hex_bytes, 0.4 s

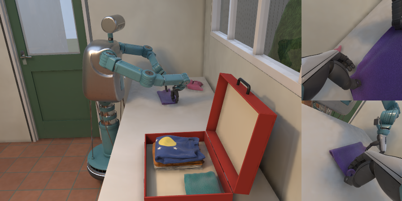R 153 725 1740, 0 100 0, -41 0 91, 26, tips 15 28 124, 21 67 126, 5 71 125. L 136 725 1968, 1 100 0, -100 1 0, 40, tips 15 -16 124, 21 -71 126, 4 -71 126. Base. Camera 749, -2 38 92, 100 5 0

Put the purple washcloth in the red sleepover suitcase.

8087CA6768007FD8378F77F778C8087FB8798087F78258038077CF5EC7EE8028F48958077DC7FF8007C97FF7FF7C9800800800800
